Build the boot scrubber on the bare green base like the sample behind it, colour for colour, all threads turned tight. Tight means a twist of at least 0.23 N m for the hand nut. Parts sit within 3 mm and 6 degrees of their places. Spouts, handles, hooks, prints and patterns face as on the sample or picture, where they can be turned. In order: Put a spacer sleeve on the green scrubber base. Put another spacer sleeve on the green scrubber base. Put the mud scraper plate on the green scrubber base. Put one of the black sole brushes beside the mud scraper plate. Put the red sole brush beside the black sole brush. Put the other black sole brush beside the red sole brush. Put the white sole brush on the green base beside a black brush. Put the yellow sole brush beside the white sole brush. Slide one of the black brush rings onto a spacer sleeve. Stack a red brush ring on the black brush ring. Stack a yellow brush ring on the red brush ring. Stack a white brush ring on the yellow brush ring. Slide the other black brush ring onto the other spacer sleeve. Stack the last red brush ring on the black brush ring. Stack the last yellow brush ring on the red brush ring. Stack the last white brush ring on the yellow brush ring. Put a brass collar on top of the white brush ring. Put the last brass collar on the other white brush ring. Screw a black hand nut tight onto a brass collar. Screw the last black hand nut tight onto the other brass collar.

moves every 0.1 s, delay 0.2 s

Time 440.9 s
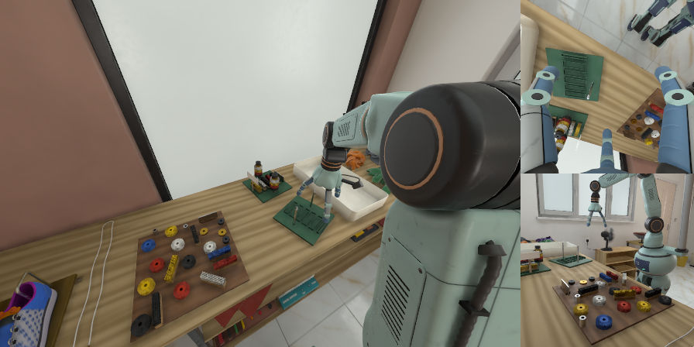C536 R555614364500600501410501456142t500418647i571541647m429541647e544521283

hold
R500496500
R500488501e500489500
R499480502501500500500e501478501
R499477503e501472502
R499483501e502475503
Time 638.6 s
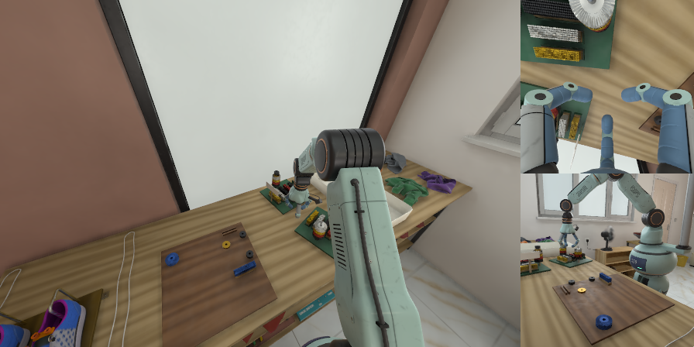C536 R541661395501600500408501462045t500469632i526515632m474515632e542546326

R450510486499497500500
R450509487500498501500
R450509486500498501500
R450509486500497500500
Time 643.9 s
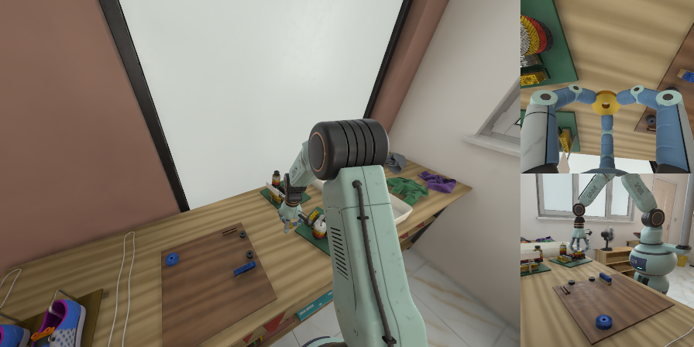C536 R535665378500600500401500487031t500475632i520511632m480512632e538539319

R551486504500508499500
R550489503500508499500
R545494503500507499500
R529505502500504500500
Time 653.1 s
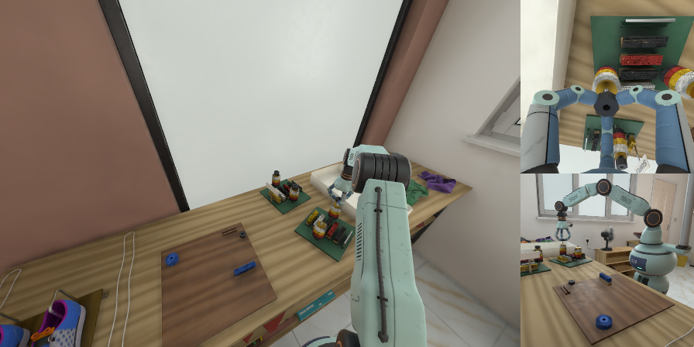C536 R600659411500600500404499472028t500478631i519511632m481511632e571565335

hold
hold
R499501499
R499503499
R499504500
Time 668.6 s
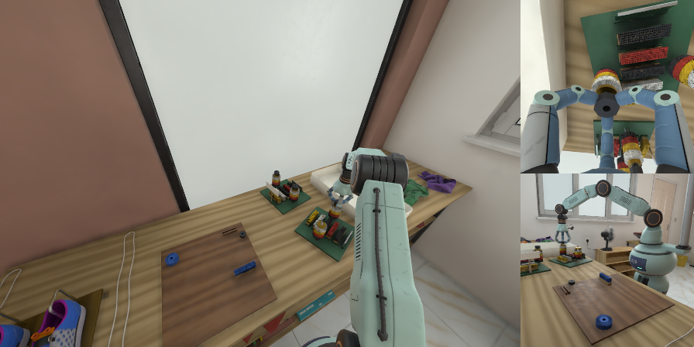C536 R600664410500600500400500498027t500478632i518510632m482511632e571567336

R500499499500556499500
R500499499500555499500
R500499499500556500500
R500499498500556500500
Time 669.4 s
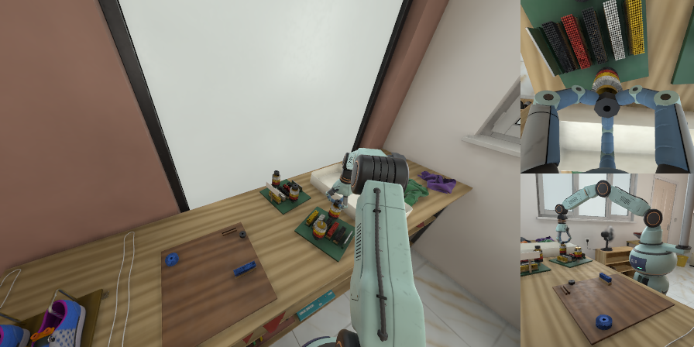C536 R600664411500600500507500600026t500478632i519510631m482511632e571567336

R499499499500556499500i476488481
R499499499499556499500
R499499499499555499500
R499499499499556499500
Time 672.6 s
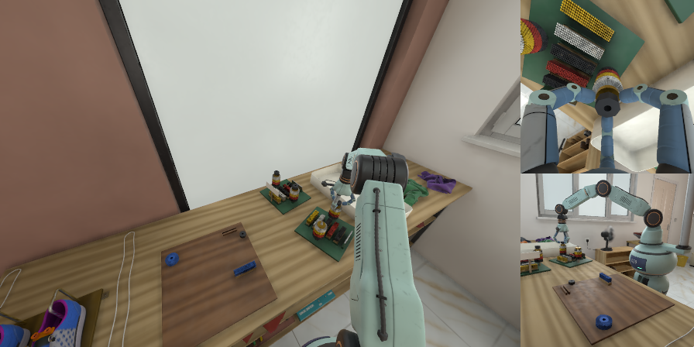C536 R600664410500600500561500579038t500473632i523513632m476514633e571567337

R500500500500445500500
R500500500500446500500
R500500500500446501500
R500500500500444501500
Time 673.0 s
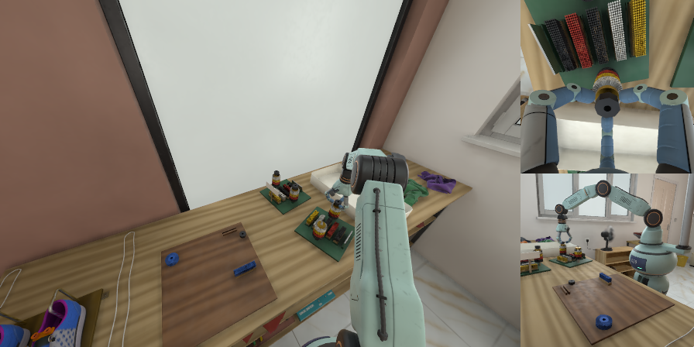C536 R600664410500600500482500598038t500473632i523513632m476514633e571567336

R500500500500444501500
R500500500501446500500
R500500500501445500500
R500500500500445500500
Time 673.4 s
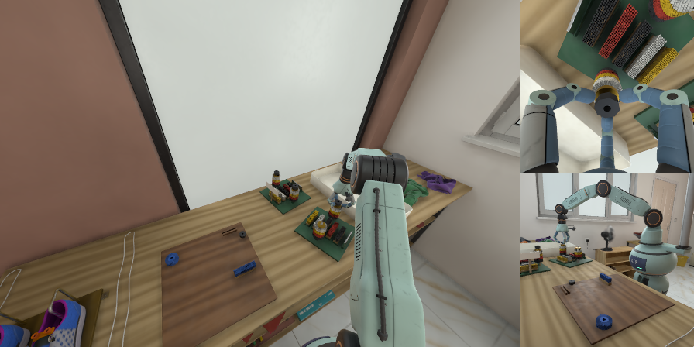C536 R600664410500600500416500554038t500473632i523513632m476514633e571567337

R500500500500445501500
R500500500500445501500
R500500500500445500500
R500500500500449500500t500505500i496498500m504498500
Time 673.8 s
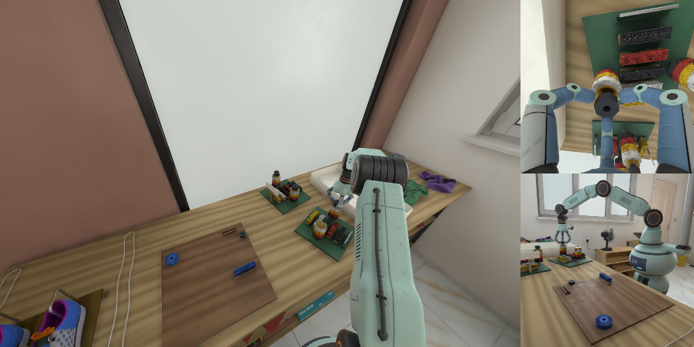C536 R600664410500600500403500475038t500473632i523513632m476514633e571567336

R500500500500467500500
R500500500500486500500i496498500m504498500
Rt500500501i496498500m504497500
Rt500498500i501500500m502499500
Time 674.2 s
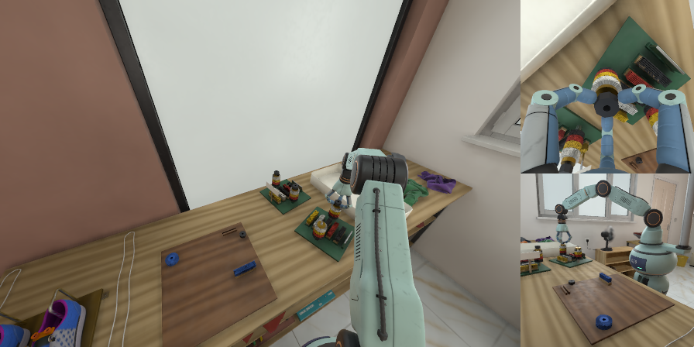C536 R600664410500600500442500419032t500476632i521512632m479512633e571567337

Rt500505496i491495494m509495494
Rt500514491i482490486m518490486
R500500500500504500500i481489486m519489485
R500499500500523500500t500512494i483490489m516490488
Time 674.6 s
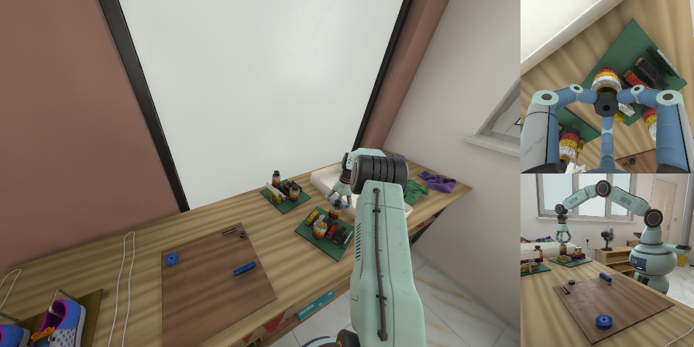C536 R600664410500600500444500417030t500476632i520511632m481511633e571567337

R500499500500543500500
R500499500500552500500t500513493i482490487m516489487
R500499500500555500500t500515491i479489485m519488485
R500499500500555500500t500516490i477488483m521487482
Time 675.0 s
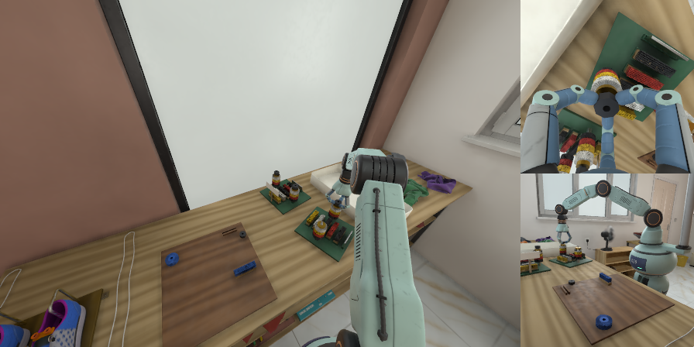C536 R600664410500600500420500440027t500478631i519510631m483511632e571567336

R500499500500555500500t500517489i476487481m522486481
R501499499500555500500
R501499499500557500500
R500499499500555500500
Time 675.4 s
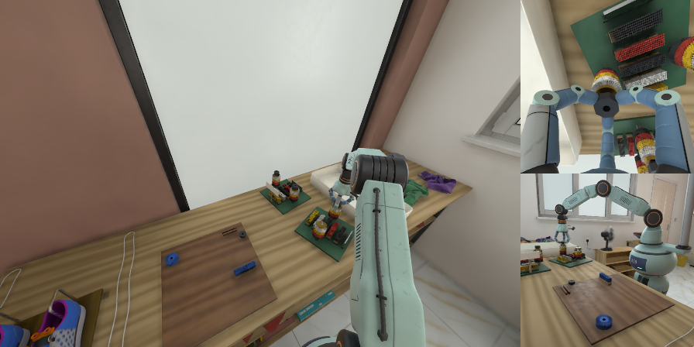C536 R600664410500600500402500518027t500478631i519510631m483511632e571567336

R500499499500556500500
R500499499500555500500
R500499499500555499500
R500499499500555499500
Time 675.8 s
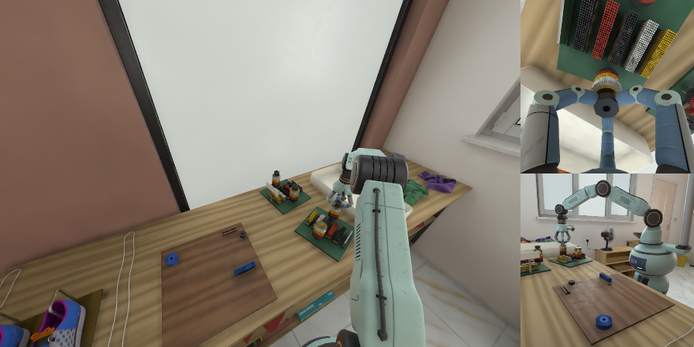C536 R600664410500600500448500585027t500478632i519511631m483511632e571567336

R500499499500555500500
R500499498500555500500
R500499498500555499500
R500499498500556499500
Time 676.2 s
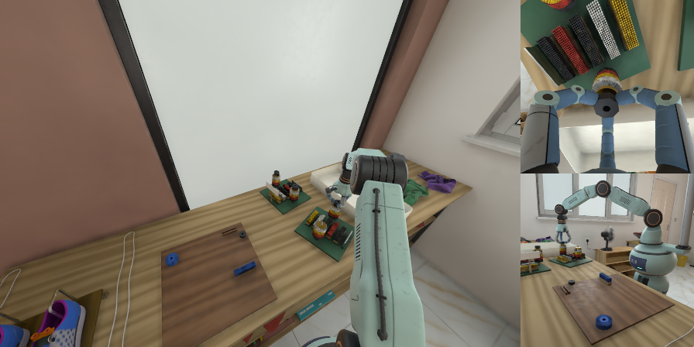C536 R600664411499600500528500596027t500478632i519510631m483511632e571568337

R500499499500556499500
R499499499499556499500
R499499499499555499500
R499499499499556499500i476488481m521485481
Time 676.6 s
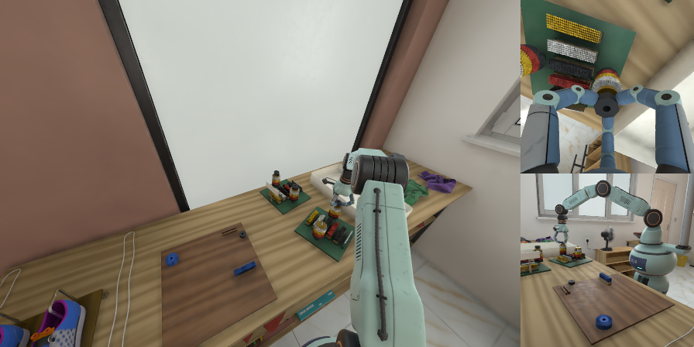C536 R600664411499600501590500544027t500478632i519510631m483511632e571567336

R499499499499555499500
R499499499499555499500
R499499499499554499500
R499499499499555499500
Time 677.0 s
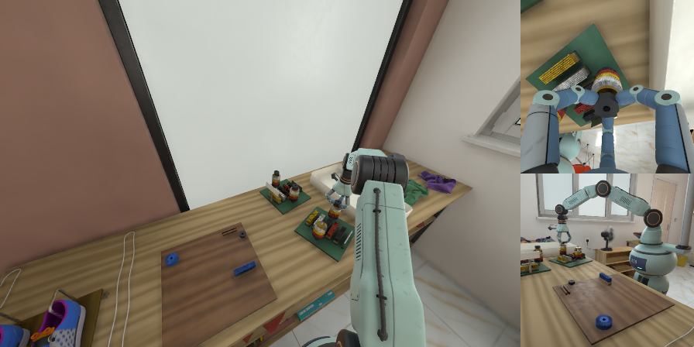C536 R600664411500600500593501463027t500478632i519511631m483511632e571567336

R499499499499556499500
R499499500499556500500
R499499500499553500500t500513491i481490487m517488486
R499499500499534500500t500505497i493496496m506495496
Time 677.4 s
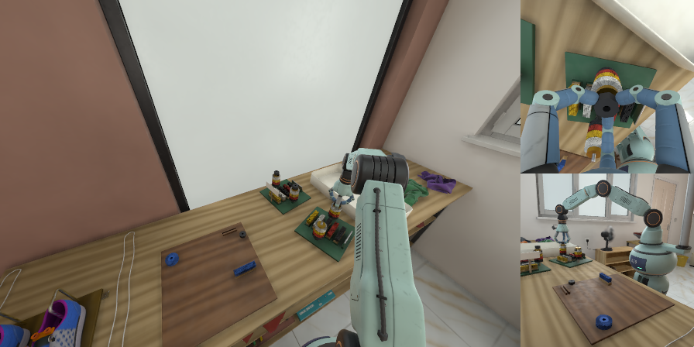C536 R600664410500600501536500407027t500478632i519510631m483511632e571567336

R499499500499513500500t500499500i501500500m499500500
R500499500500501500500t500497500i502502500m498501500
R500500500500493500500t500495500i504502500m496502500
R500500500500476500500
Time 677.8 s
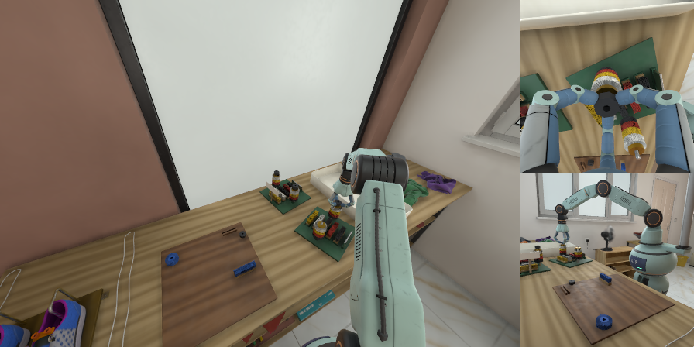C536 R600664410500600500485500401028t500477632i520511632m482511632e571567337

R500500500500458500500i502501500
R500500500500450501500m497501500
R500500500500449501500t500500501
R500500500500449500500i500501501
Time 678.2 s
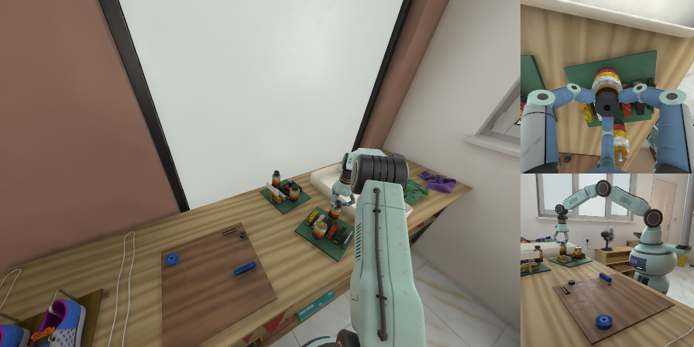C536 R600664410500600500520500402037t500473632i523513632m479513632e571567336

R500500500500449500500
R500500500500449501500
R500500500500448501500
R500500500500448500500
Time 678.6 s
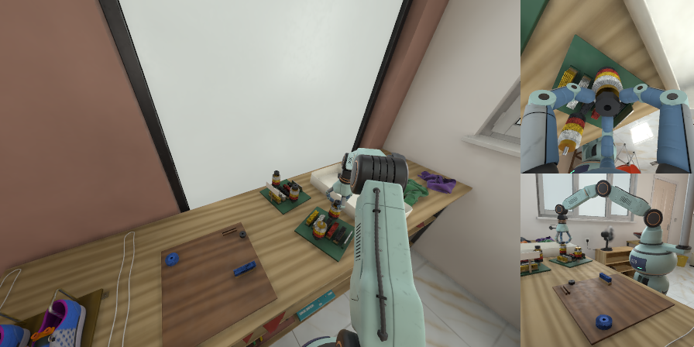C536 R600664410500600500582500443039t500473633i524513633m476514632e571567337

R500500500500449500500
R500500500500449501500
R500500500500448501500
R500500500500448501500
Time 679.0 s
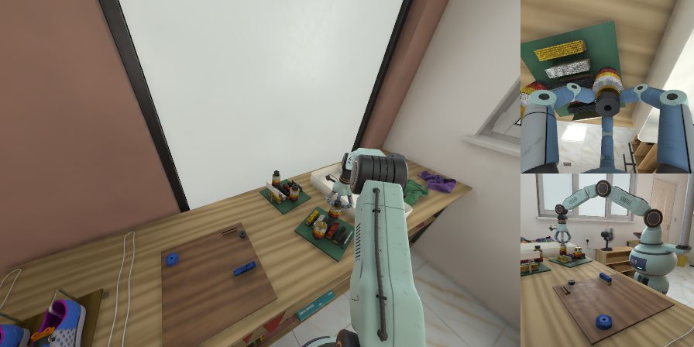C536 R600664410501600500598500518039t500473633i524514633m476514632e571567337

R500500500500448501500
R500500500500448501500
R500500500500449500500
R500500500501448500500
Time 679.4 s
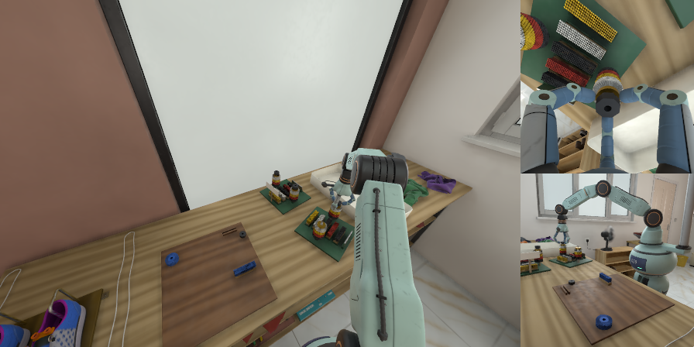C536 R600664410500600500557500582039t500473633i524514633m476514632e571567337

R500500500500448501500
R500500500500448501500
R500501500500449500500
R500500500500448500500
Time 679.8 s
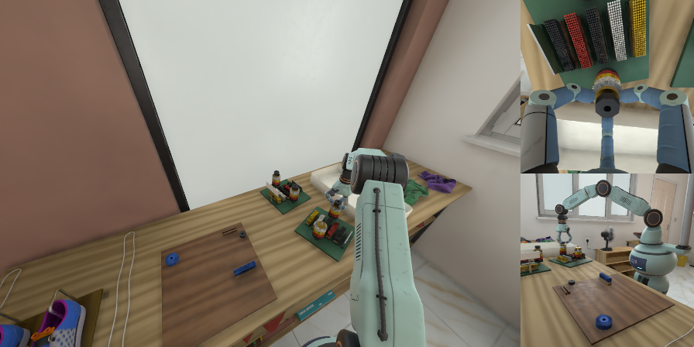C536 R600664410500600500483500598039t500473633i524514633m476514632e571567337

R500500500500448501500
R500500500500448501500
R500500500501448500500
R500500500501449500500
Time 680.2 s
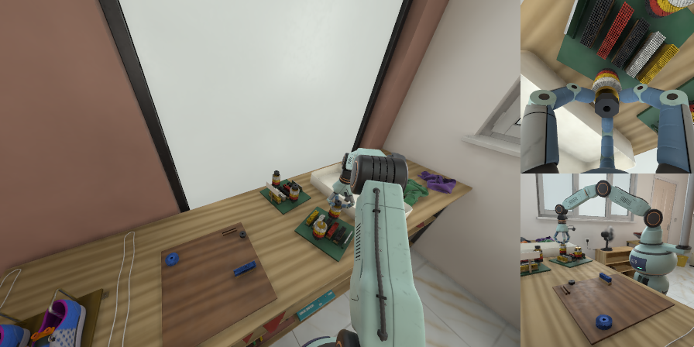C536 R600664410500600500419500559039t500473633i524514633m476514632e571567337

R500500500500451500500t500506500i495497500m504497500
R500500500500469500500
R500500500500487500500
Rt500498500i495497500m504498500
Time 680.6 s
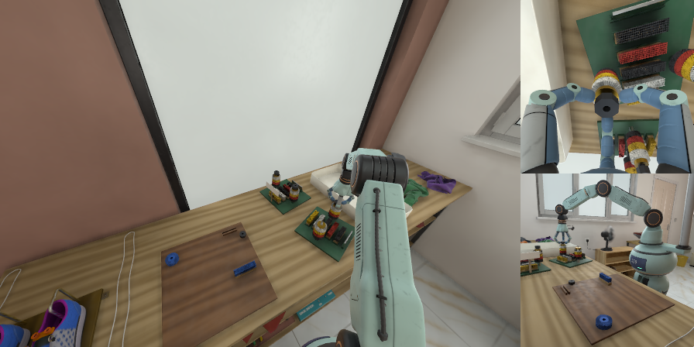C536 R600664410500600500401500487037t500474633i523513633m477514632e571567337

Ri495497500m500500499
Rt500503498i495497497m506497497
Rt500512493i486492489m515492490
R500500501500504500500i486492489m516492490
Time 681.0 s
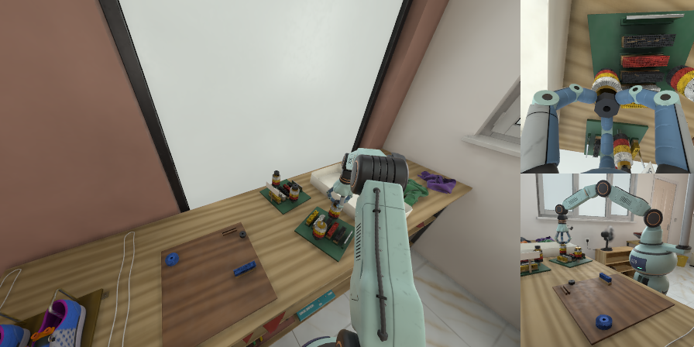C536 R600664410500600500403500475031t500475633i518510634m479511633e571567337

R500499501500522500500
R500499500500541500500t500511494i484491488m516491489
R500499500500550500500t500513493i481491486m518489487
R500499500500553499500t500515491i479490483m520488484
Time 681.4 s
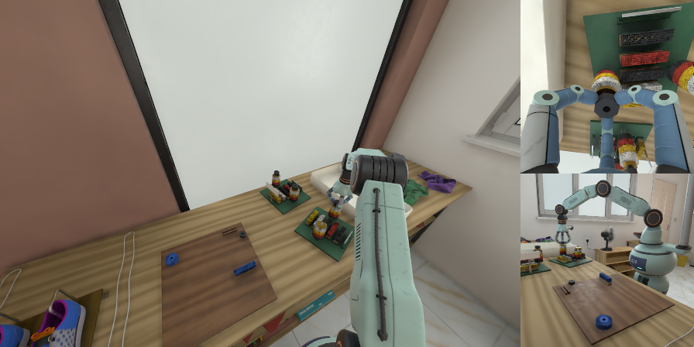C536 R600665410500600500401500489027t500477632i518509632m481511632e571567337

R500499500500553499500t500517490i477489481m522487482
R500499500500553500500t500517489i476488480m523486481
R500499500500552500500
R500499500500552500500
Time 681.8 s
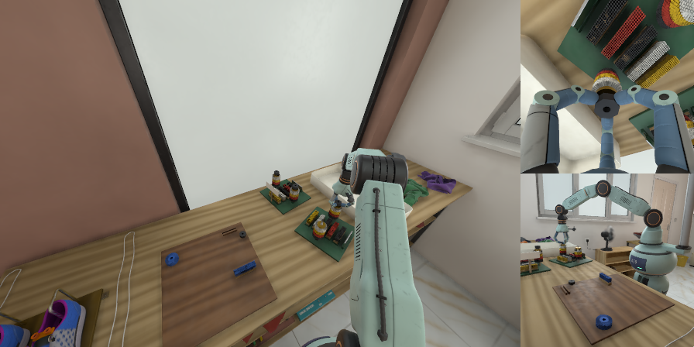C536 R600665410500600500421500562026t500478632i518509632m481511631e571567336

R500499500500553500500
R501499499499552500500
R501499499499552500500
R500499499500553499500
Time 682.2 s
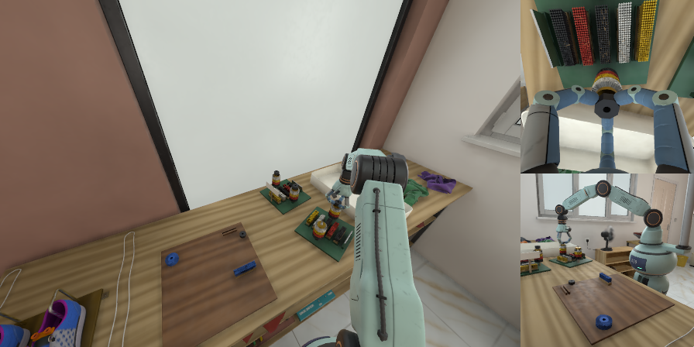C536 R600665411500600500488500599026t500478631i518509632m482511631e571567336

R500499499500552499500
R500499499500551500500
R500499499500552500500
R500499499500553499500i475489481
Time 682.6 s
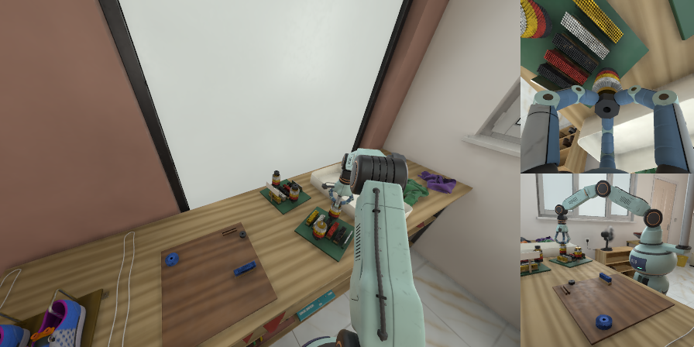C536 R600665410500600500562500578026t500478631i518509632m482511631e571568337

R500499499500553499500
R500499499500552500500
R500499498500552500500
R500499498500552499500
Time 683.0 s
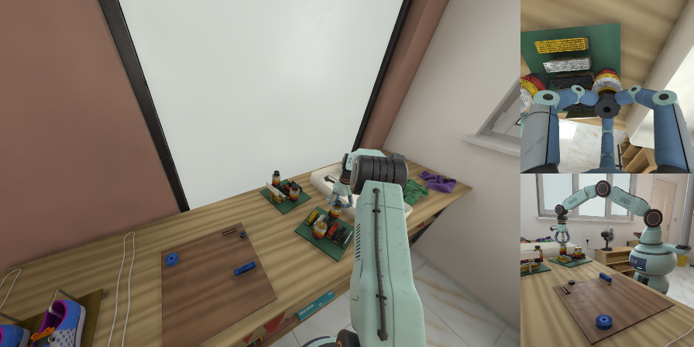C536 R600665411500600500599500511026t500478631i518509632m482511631e571567337

R500499499499553499500
R499499499499553500500
R499499499500553500500
R499499499500552499500
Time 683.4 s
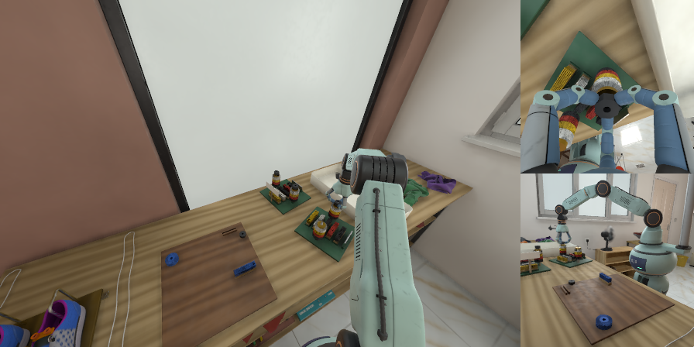C536 R600665411500600500578500438026t500478631i518509632m482511631e571568337

R499499499500552499500
R499499499500549500500t500513492i481492486m518489486
R499499499500532500500t500505498i492497497m507496497
R499499499499512500500t500499500i501500500m499500500
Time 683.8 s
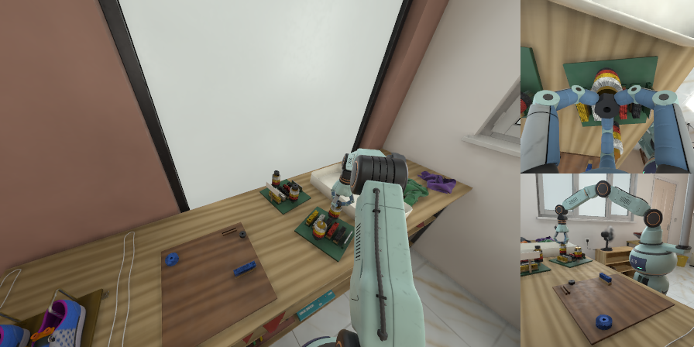C536 R600665411500600500510500401026t500478631i518509632m482511631e571567336

R499499499499501500500t500497500i502501500m498501500
R499500500500493500500t500495499i503502499m496502499
R499500500500476500500t500497499
R500500500500459500500m498501500
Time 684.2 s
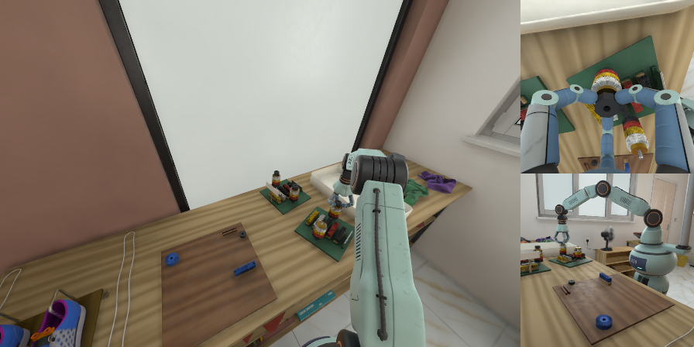C536 R600665410500600500482500402030t500476632i520510633m480512632e571568337

R500500500500450501500i501501500
R500500500500448501500
R500500500501449500500
R500500500501449500500i502501500
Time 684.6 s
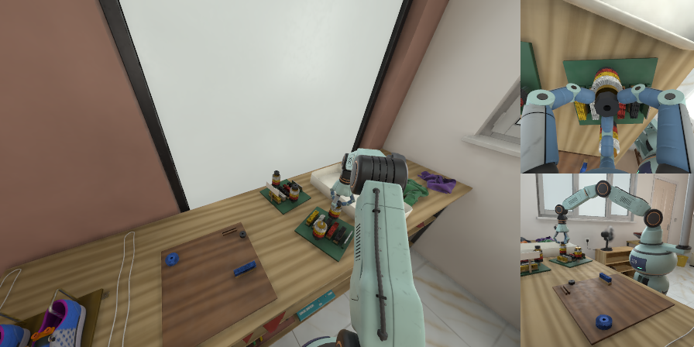C536 R600665410500600500534500406036t500473631i522512632m477513632e571568337

R500500500500449501500t500500501
R500500500500450501500m499500500
R501500500500450501500m499500501
R500500500500449500500i500501501
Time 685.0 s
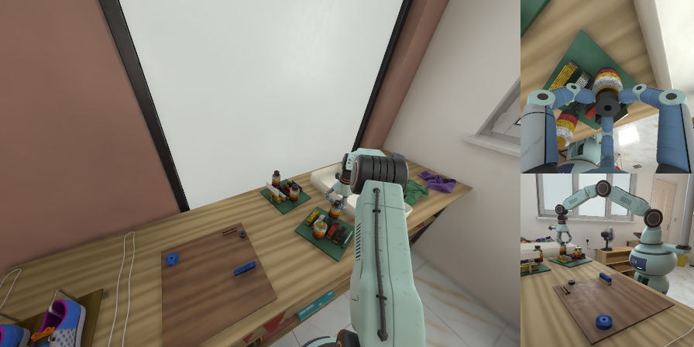C536 R600665410500600500590500456037t500473631i523513632m477513632e571567337

R500500500500448500500
R500500500500448501500
R500500500500449501500
R500500500500450500500
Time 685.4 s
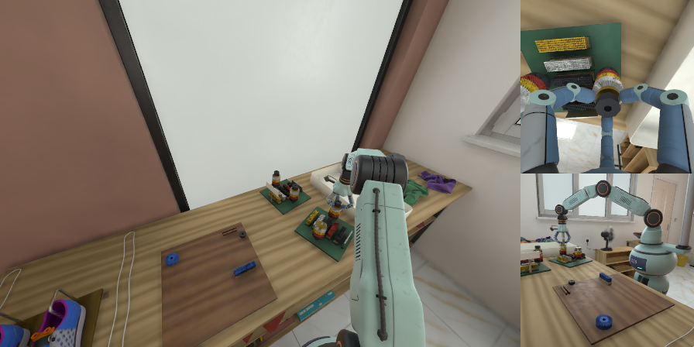C536 R600665410500600500595500530039t500472632i524514633m476513633e571567337

R500500500500449500500
R500500500500448501500
R500500500500449501500
R500500500500452501500t500505501i495497500m505498500
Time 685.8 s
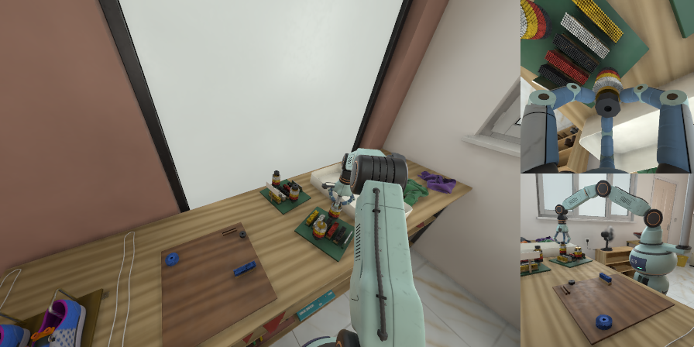C536 R600665410500600500548500588039t500472632i524514633m476513633e571567337

R500500500500469500500
R500500500500487500500t500505500m505498500
Rt500504500i499499500m500500499
R500500500500499500500i500500499
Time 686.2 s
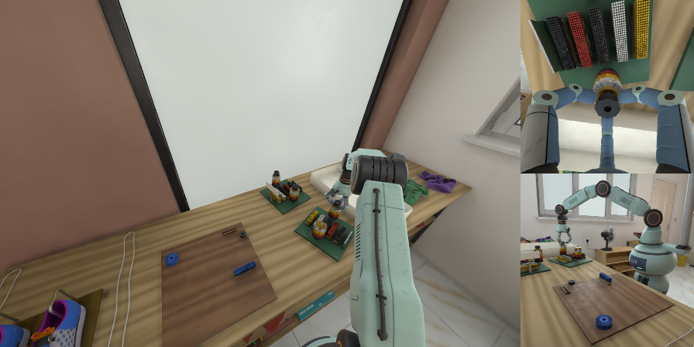C536 R600665410500600500485500599032t500476633i521512633m479512633e571567337

Rt500501498i494496497m506497497
Rt500508494i484491490m516491491
R500500500500504500500t500512491i480488485m521488486
R500499500500522500500i480488485
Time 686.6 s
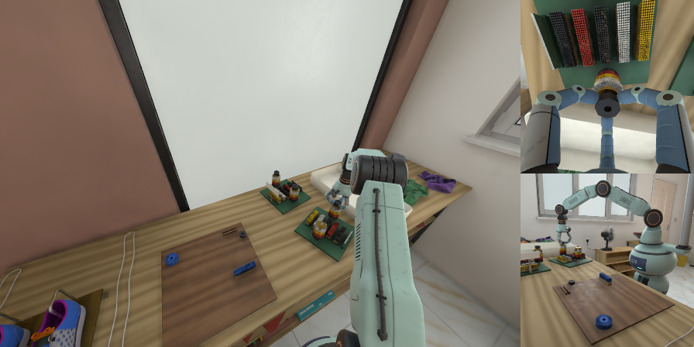C536 R600665410500600500482500598030t500479633i520512633m479512632e571567337

R500499499500541500500t500514491i479488484m521488485
R500499499500550499500t500516489i477487481m523487482
R500499499500551499500i476486480m523486481
R500499499500551500500t500516489
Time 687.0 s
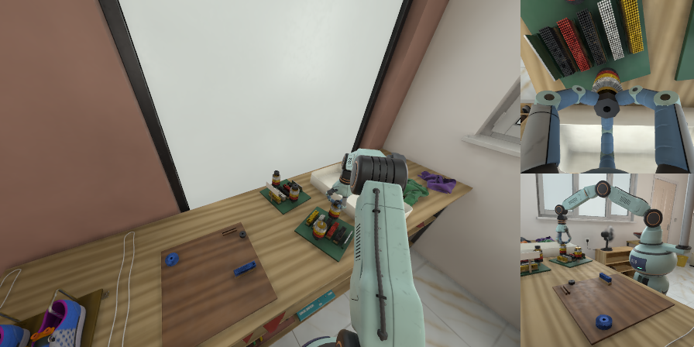C536 R600665410500600500514500599026t500479632i518511632m481511632e571568337

R500499499500551500500
R500499499500552499500
R500499499500551499500
R500499499500553499500
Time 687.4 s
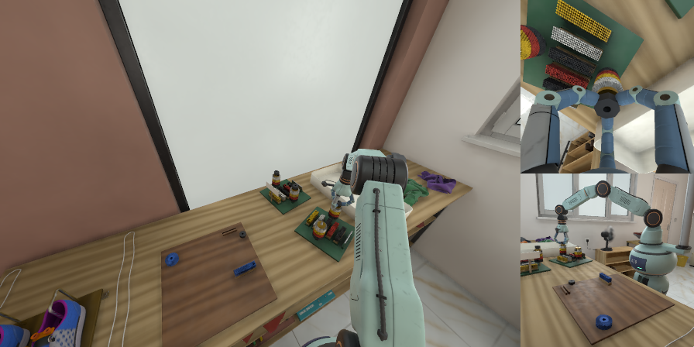C536 R600665410500600500579500561026t500479631i518511632m482511631e571568337

R500499499500553500500
R500499499500551500500
R500499499500552499500
R499499499500552499500
